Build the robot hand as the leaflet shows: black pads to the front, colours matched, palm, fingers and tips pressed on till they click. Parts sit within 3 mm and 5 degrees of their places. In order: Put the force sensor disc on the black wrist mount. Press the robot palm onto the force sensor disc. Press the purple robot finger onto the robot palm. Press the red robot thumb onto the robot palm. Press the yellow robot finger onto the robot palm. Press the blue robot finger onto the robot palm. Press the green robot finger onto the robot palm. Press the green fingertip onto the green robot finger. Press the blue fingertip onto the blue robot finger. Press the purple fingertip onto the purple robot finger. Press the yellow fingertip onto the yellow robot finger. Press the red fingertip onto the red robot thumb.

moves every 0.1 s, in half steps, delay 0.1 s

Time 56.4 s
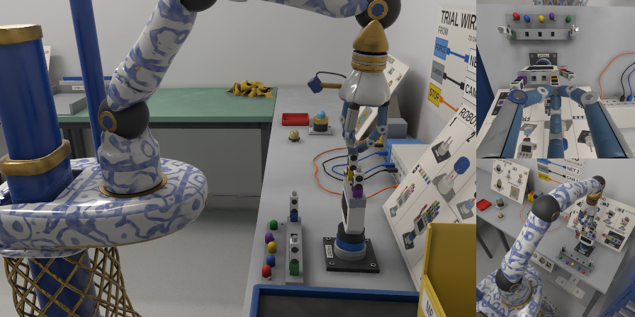C521 R555570441493600506560499580006t500488646i509508647m493504645e481495458

R500512500
R500506500
R500500500
R500494500
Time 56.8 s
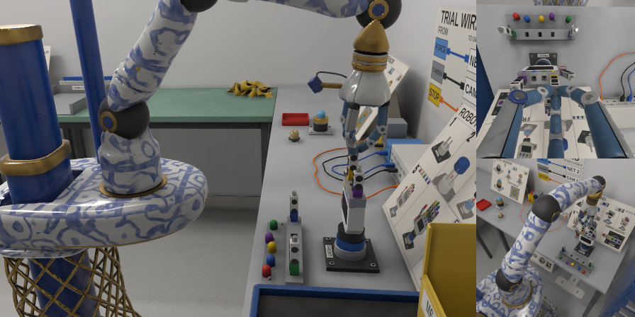C521 R555570441493600506560499580006t500488646i509508647m493504645e481495458

R498492501
Rt500511494i485489489m512493492
Rt500513493i484488488m513492491
R500494500
Rt500512494i484488489
Rt500508496i489491492m508495495
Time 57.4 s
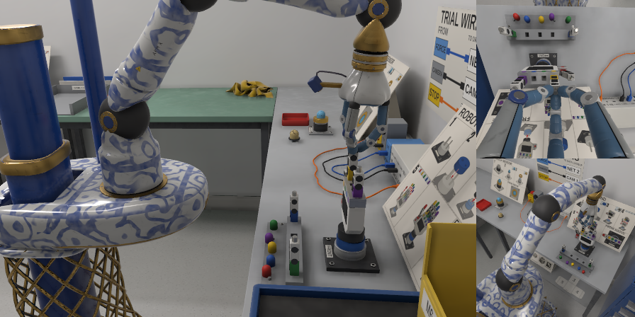C521 R555570441493600506560499580005t500487646i509508647m493504645e481495458

Rt500501499i499497497m499500499
Rt500496500i506501499m492504501
R500494500t500495500i507501500m491505502
Ri508502501m492505502
R500500500i504501500m496502501
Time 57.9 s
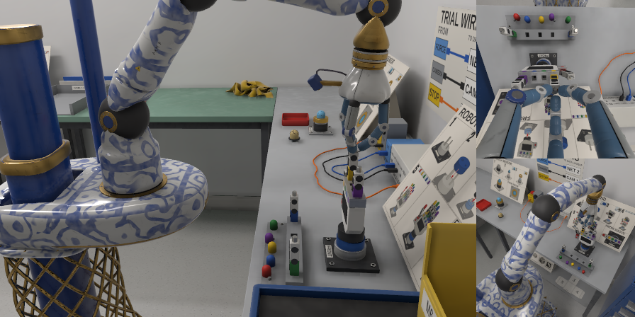C521 R555569441493600506560499580013t500484646i512508646m488507646e481494458

Ri501501500m499501500
Ri499500500
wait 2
R492482500
R480466503499500498500
